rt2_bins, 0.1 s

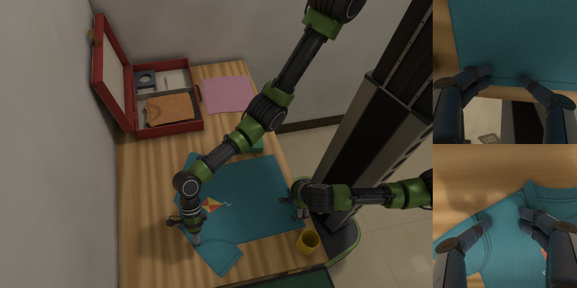R 627 -63 18, 0 0 -100, -28 -96 0, 40, tips 0 -28 145, 12 29 146, -12 29 146. L 265 41 18, 1 0 -100, -27 -96 0, 41, tips 0 29 145, 12 -28 146, -12 -29 146. Base. Camera 756 299 1050, -30 -51 -80, -87 50 1

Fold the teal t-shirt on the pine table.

0 128 128 128 128 128 128 244 128 135 125 128 122 126 128 122 126 128 128 128 128 128 128 246 128 120 124 128 135 126 128 134 126 128 128 128
